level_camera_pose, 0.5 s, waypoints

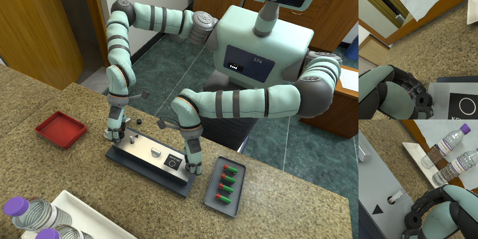R -161 565 364, 1 100 2, -28 2 -96, 32, tips 12 17 104, 20 62 105, 6 61 105. L 76 556 252, 0 100 0, -37 0 93, 22, tips 12 -23 104, 20 -57 105, 6 -57 105. Base. Camera 646, 6 79 61, 100 -8 0
R460641341501600502472502404032t500500500i500500500m500500500 L519639313500600500463500593022t500500500i500500500m500500500 B500500500

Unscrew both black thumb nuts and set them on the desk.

R460641341500600501402501481030t501502500i500498500m500499500 L519639313500600500463500593007t500492498i499504499m500504499
